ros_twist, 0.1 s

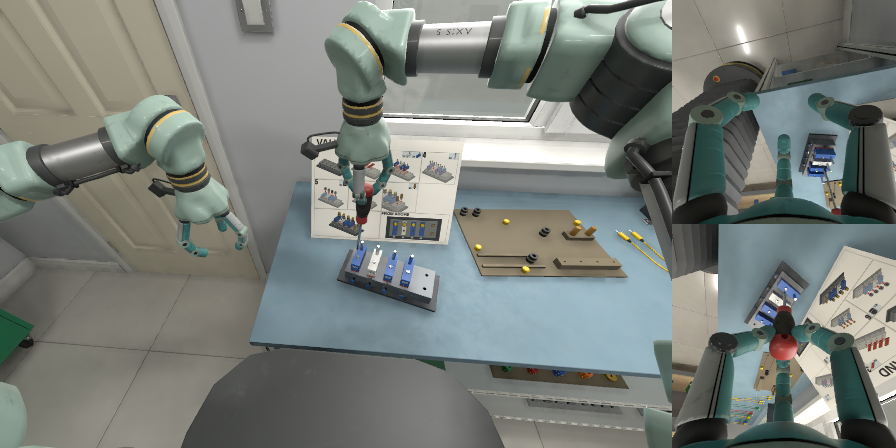R 508 -13 1073, 5 -8 -99, 99 -15 7, 22, tips 0 -20 146, 17 9 146, -16 8 145. L 439 274 980, 1 0 -100, 95 32 0, 63, tips 0 39 147, 34 -20 147, -34 -20 146. Base. Head 5 46. Camera 107 8 1393, 69 6 -72, 8 -100 0

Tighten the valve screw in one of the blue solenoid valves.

right_twist: {linear: {x: 0.026, y: -0.003, z: -0.020}, angular: {x: -0.02, y: 0.05, z: 1.03}}
right_gripper: {position: 0.007}
right_thumb: {thumb_x: 0.000, thumb_y: 0.000, thumb_z: 0.000}
right_index: {index_x: 0.000, index_y: 0.000, index_z: 0.000}
right_middle: {middle_x: 0.000, middle_y: 0.000, middle_z: 0.000}
left_twist: {linear: {x: 0.000, y: 0.000, z: 0.000}, angular: {x: 0.00, y: 0.00, z: 0.00}}
left_gripper: {position: 0.063}
left_thumb: {thumb_x: 0.000, thumb_y: 0.000, thumb_z: 0.000}
left_index: {index_x: 0.000, index_y: 0.000, index_z: 0.000}
left_middle: {middle_x: 0.000, middle_y: 0.000, middle_z: 0.000}
cmd_vel: {linear: {x: 0.000, y: 0.000}, angular: {z: 0.00}}
head: {pan: 0.00, tilt: 0.00}
